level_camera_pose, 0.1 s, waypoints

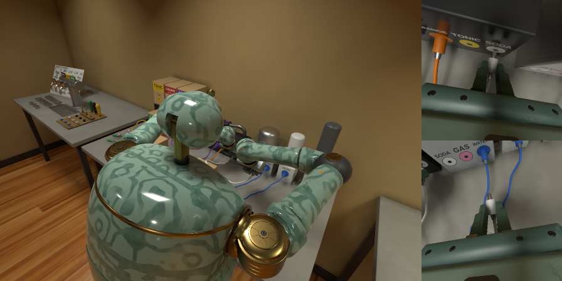R 226 601 742, 34 83 43, 79 -1 -61, 16. L 162 670 971, 32 84 43, 80 1 -61, 16. Base. Camera 732, 2 51 86, 100 -4 0
R556650435534583543579499439016 L540667493532584543580501439016 B500500500

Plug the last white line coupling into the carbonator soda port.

R557650435534584543579499439000 L542667495532585543579501439000 B500501500
